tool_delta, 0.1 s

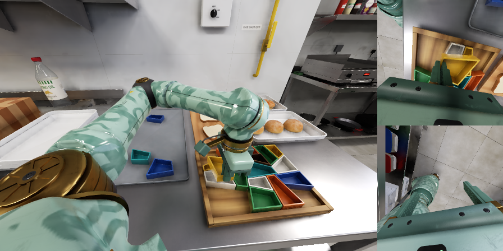R 397 215 -186, 0 100 0, 63 0 -77, 110. L 108 333 237, 0 100 0, -10 0 100, 3. Base. Head 50 34. Camera 1302, 0 56 83, 100 0 0

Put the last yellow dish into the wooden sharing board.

R500500500500500500500 L478448500501500500497 B500500500
